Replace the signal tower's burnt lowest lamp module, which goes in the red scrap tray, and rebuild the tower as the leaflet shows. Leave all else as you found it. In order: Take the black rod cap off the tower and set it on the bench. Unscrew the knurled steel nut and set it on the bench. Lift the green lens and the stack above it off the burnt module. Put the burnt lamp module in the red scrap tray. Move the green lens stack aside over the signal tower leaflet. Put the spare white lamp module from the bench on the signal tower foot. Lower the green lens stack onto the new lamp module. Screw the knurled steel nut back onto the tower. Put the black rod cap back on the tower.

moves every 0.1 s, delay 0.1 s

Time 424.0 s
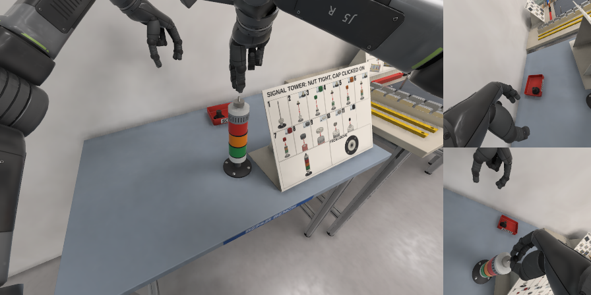C542 R510545353500600500495500600006t515536624i524557625m505557625r490543556l478542551e571522282 L460537388501600499451500413060t515491624i523416626m506416625r490460566l479461559e420526305 E513531

hold
hold
L501499498500500500500
hold
R501500499
R500502499
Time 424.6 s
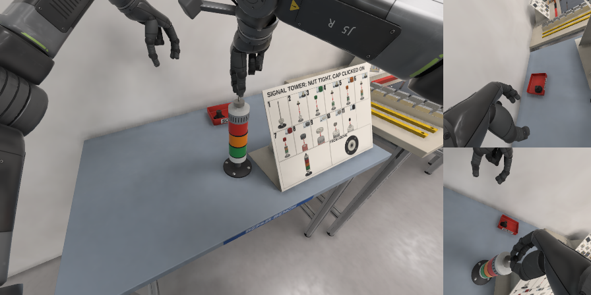C542 R510547353500600500494500600006t515536624i524557625m505557625r490543556l478542551e573523282 L459537389500600500453500412060t515491624i523416626m506416625r490460566l479461559e420525305 E513531

R500503498
R501504498
R501503498
R501503499
hold
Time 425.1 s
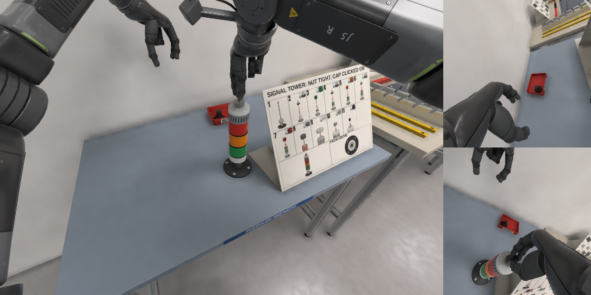C542 R510549353500600500494500600006t515536624i524557625m505557625r490543556l478542551e573524283 L459537389500600500453500412060t515491624i523416626m506416625r490460566l479461559e420525305 E513531

hold
hold
R501499498t502518494i498490497m500492496
R501500498t503523490i497488495m500489494
R501502499t503524490i497487495
R501503499i497486494m500488494
